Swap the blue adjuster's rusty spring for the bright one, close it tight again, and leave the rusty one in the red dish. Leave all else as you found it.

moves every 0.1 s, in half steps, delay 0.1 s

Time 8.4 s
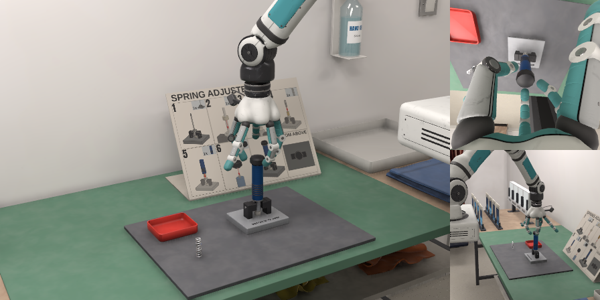C520 R513619578500600501595500468048t500468647i612463630m519526647r481526647l391465633e576484541

Rt500506500m496495500r503496500
R502500501t500509500m495493500r505493500
Rt500511500m494491500r507491500
Rt500506500m495493500r507490500
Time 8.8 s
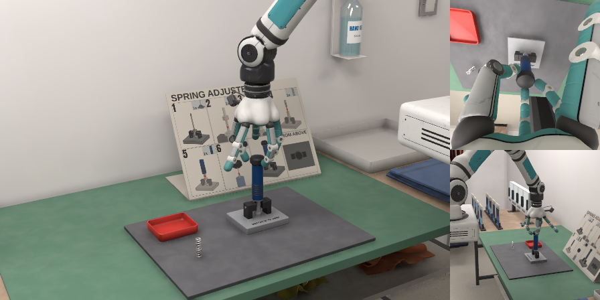C520 R513620579500600501595500468036t500475647i612463630m515521647r484522647l391464633e575485541

Rt500502499m498498499r501499499
Rt500508495i499500500m496494495r504495496l498499498
R503500499t500515492i496501503m492490493r506491493l501500500
Rt500518490i494502505m490487491r509488492l504501503
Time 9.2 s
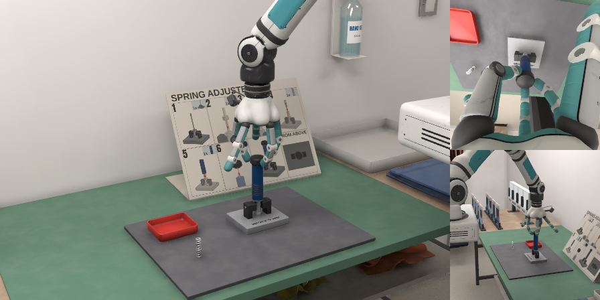C520 R513620579500600500595500468031t500477647i610464631m514519647r486520647l391465633e575485542

Ri494502505m491487492l505502504
R503498499500494500500t500516491i496501503l504501503
R503500499500486500500i498501502l502501501
R503500497500470500500r508488493
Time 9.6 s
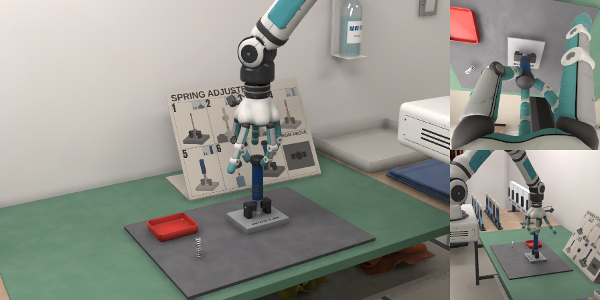C520 R513620579500600500596500471030t500478646i601467639m513519646r486519646l400467640e575485542

R503498497500454500500
R503498499500452500500
R503498499500460500500i499500500l497499498
R503498499500476500500
